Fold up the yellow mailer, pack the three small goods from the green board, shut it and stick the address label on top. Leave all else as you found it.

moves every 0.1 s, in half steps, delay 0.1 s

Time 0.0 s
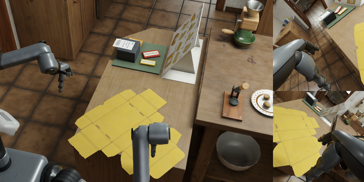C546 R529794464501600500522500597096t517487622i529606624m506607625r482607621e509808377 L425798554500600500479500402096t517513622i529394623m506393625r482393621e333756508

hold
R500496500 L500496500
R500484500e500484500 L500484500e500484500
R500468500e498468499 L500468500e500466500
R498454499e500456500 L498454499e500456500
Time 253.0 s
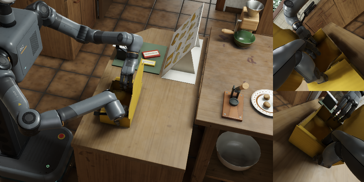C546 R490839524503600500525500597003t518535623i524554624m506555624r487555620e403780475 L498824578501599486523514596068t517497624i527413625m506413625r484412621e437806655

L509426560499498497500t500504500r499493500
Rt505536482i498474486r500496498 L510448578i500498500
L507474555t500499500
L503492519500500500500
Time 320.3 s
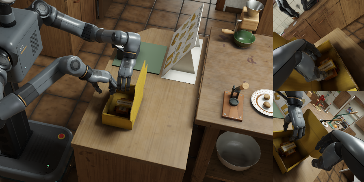C546 R475779521515599502597484521030t517523624i526570625m506570625r485570621e375753458 L494809560496600497516503599048t517485624i526421625m506421625r485421621e447795645

R517476520499512497500 L510490542492474514500t500495500i500503500m500502500
R520470524499514497500 L514492549490470518500t500498500r500502500
R522472525501514498500 L514492549488470517500t500497500r500501500
R520472524502512496500 L514492549490468518500t500493499i500505499m500503499
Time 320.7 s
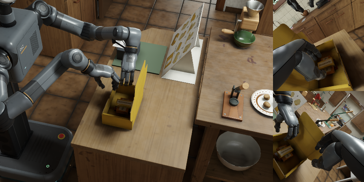C546 R478774525517599501598483513030t517523624i526570625m506570625r485570621e382754460 L496807568488599490497510599043t517483624i526424625m506423625r485424621e445798651

R519472521500512496500 L513492547490470518500t500499500i500502500m500501500
R519472521500514496500 L513492547488470517500i500499500m500501500
R520470524499514497500 L512494549488470517500i500498500
R520472524499514497500 L514494549490470518500m500501500
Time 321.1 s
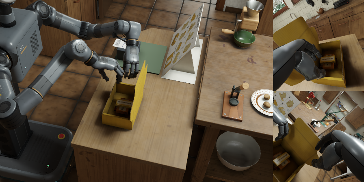C546 R483768529520598499598480503030t517523624i526570625m506570625r485570621e392755464 L498805578479595477473517595039t517481624i526425625m506424625r485424621e439802658

R520472524500514496500 L513492547490470518500
R523476523502512496500 L513492547490470518500
R527478523502512496500 L513494547490470518500
R528484525500514496500 L515492546490470518500
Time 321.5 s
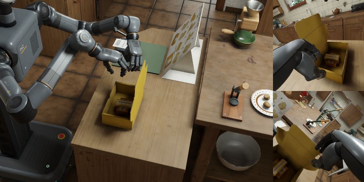C546 R488763534521598498597478494030t517523624i526570625m506570625r485570621e401753469 L500803587474591466452518586039t517481624i526425624m506425624r485424621e434805664

R530486526500514496500 L520490544491470516500
R532492522499512497500 L526486540491470516500
R534498521499512497500 L530484532488470517500
R534500521500514496500 L534482523488470517500
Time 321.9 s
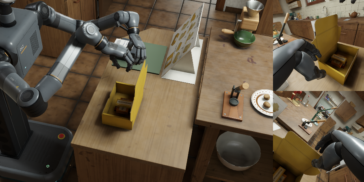C546 R494760539523597495596477485030t517523624i526570625m506570625r485570621e410752476 L505801596473584454432517571040t517481624i526425624m506425624r485424621e430807668

R534504521502514496500 L538482518490470518500
R535506519502510496500 L541480511490470518500
R536508518 L540480504488470517500
R532514516e515496520 L539482495489468515500
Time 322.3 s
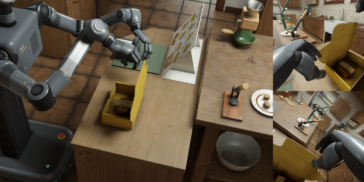C546 R502761543525597494594475475030t517523624i526570625m506570625r485570621e417752483 L513797600474576441415512552040t517481624i526425624m506425624r485424621e431806668

R530518515 L539486486491470516500
R527526509 L536492467492474514500
R522530505 L533496453493478510500
R513520501 L519500465496488505500
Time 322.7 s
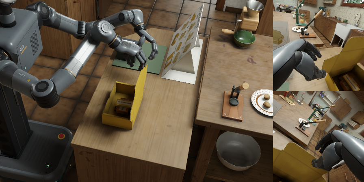C546 R510766546525597494593475475030t517523624i526570625m506570625r485570621e421752488 L523793595480568429405503530040t517481624i526425624m506425624r485424621e434806664

L506500487499496502500
R497500501
hold
hold
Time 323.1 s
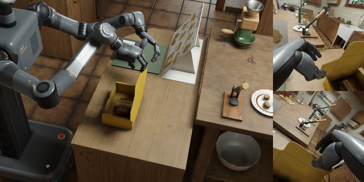C546 R511768546525597494593474475030t517523624i526570625m506570625r485570621e421753488 L524793592482567428403502526040t517481624i526425624m506425624r485424621e435806662

L501500498
R501502498
R499500497 L501500498
hold
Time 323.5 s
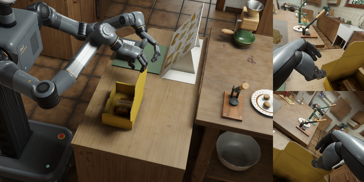C546 R511768546525597494593474475030t517523624i526570625m506570625r485570621e421753488 L525793592482567428403502526040t517481624i526425624m506425624r485424621e435806662

hold
R500500500
hold
R502512501t500505500i500495500m500494500r501494500 L498508490t500495500i500504500m500505500r500505500
R504530502500502500500 L493522475500496500500
R506546501t500505500i499495500m500494500r501494500 L489532465499494502500t500495500i500504500m500505500r500505500
